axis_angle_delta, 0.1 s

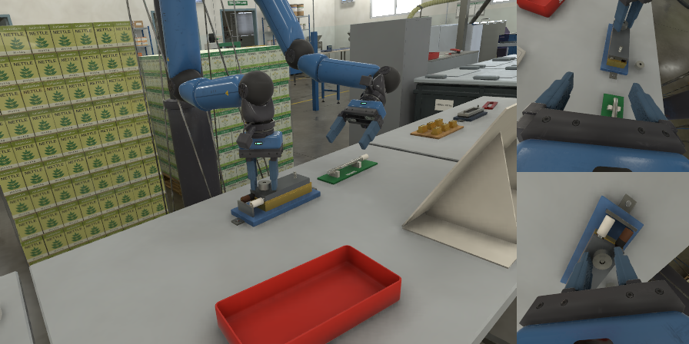R 322 -330 70, 0 0 -100, -97 -26 0, 39. L 470 -116 124, -33 -74 -59, -91 40 0, 94. Base. Camera 667 -1016 390, -43 83 -35, 90 43 -8

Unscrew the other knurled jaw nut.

right position: 0.0 0.0 0.0; rotation: 0.00 0.00 -1.00 27.3
left position: 0.0 0.0 0.0
base: 0.0 0.0 0.0
